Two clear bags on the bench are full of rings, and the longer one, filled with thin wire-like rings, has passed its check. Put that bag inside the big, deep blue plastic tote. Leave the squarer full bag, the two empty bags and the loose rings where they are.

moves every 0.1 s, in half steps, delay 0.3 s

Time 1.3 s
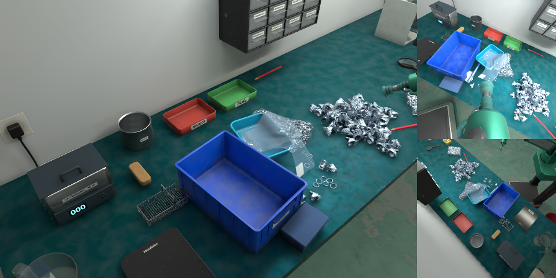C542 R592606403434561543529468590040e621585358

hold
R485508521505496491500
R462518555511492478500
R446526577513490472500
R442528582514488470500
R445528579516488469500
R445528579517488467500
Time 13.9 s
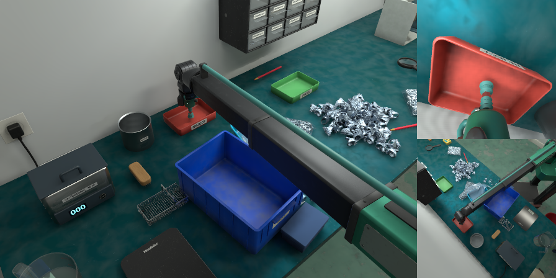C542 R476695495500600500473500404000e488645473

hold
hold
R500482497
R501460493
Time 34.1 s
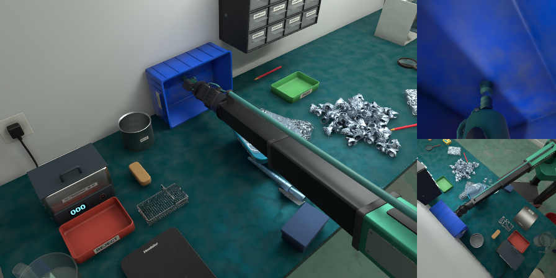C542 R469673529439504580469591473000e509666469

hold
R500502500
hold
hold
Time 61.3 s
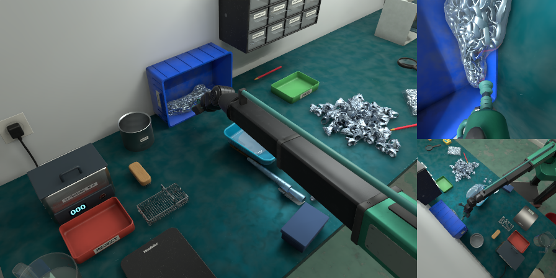C542 R482686496447565554552575460040e519650448

R558524525500506497500
R539534522500506497500
R523538522500504500500
R505532522503502503500
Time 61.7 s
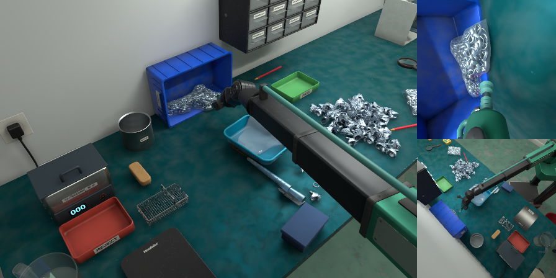C542 R500686500451568554551573455040e533649451

R491522524503502503500
R481510526505502504500
R477502530505500504500
R476496532505500504500
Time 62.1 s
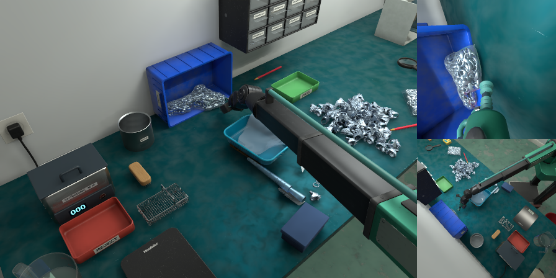C542 R506693505453568556550573454040e537656455

R474496531505500504500
R476496529
R477498530502500501500
R476498529502500501500
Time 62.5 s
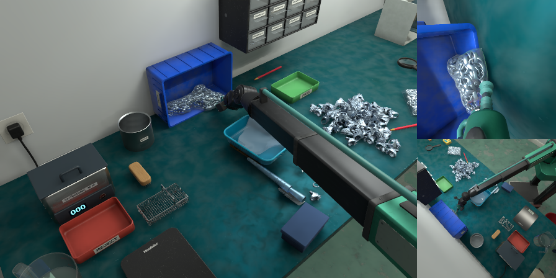C542 R500694512451564559547576456040e532658461

R476500529502500501500
R474500531502500501500
R474498531502500501500
R479496522
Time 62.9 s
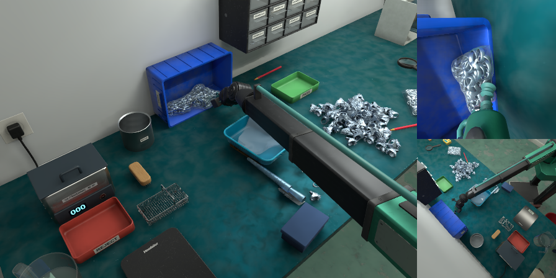C542 R496693518451563560546577457040e528658467

R488492508
R502486488498498499500
R513478469495498496500
R520470454494502498500
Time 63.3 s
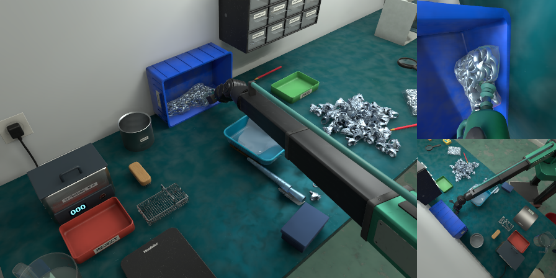C542 R492692522450562561546578458040e525658470

R524464447492504501500
R521458447486508507500
R515452450481514510500
R511446449478520513500
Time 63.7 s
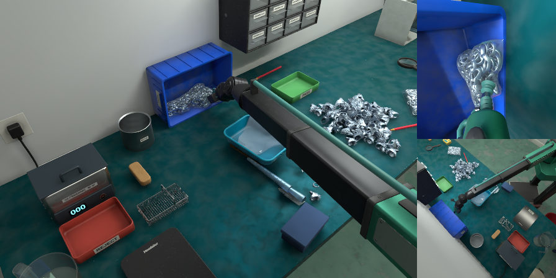C542 R495687514451565559547576455040e528651461

R508442450477522515500
R506444453477522515500
R503446456479522516500
R503468471487514510500
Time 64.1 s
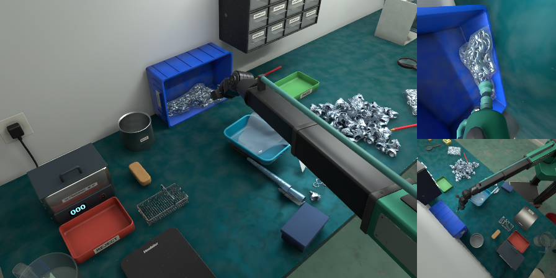C542 R498678504452568555536573442040e530642454

hold
hold
hold
R495500472504514495500
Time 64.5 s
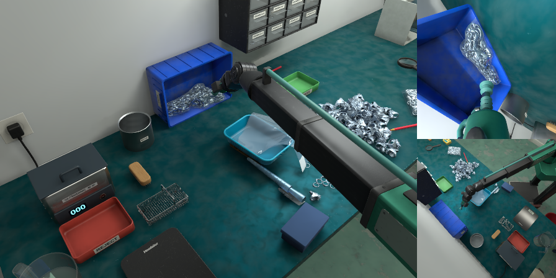C542 R499667495453571553519567428040e531632447

R488502443507528488500
R485502430509534486500
R486502436509534486500
R486504436509534486500
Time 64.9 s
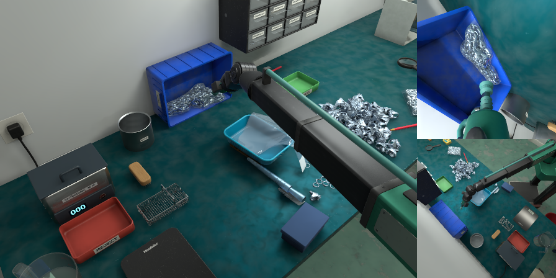C542 R499668493456571555517567427040e530631444

R484502435509534486500
R487502437509534486500
R492506441509534486500
R497512448509534489500
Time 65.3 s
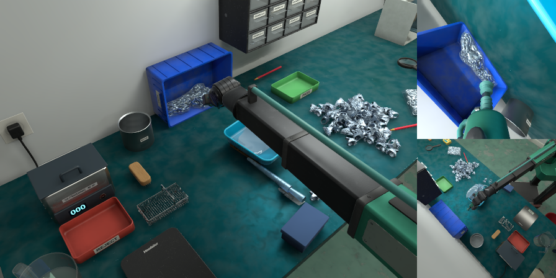C542 R495668479479571568506570429040e518632424

R503516456509534492500
R509520464511534493500
R514524467511536493500
R513526469511536493500
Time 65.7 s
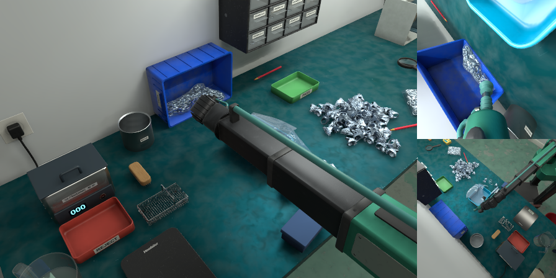C542 R493670464507566575494575435040e503637407

R514526470511536493500
R513526469511534496500
R516526469511534496500
R516526469511536493500
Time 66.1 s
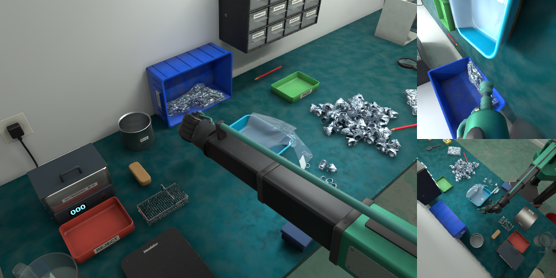C542 R495675458528559575483580443040e498642402

R513526472511532493500
R517532480508526496500
R522536489505520497500
R524544499
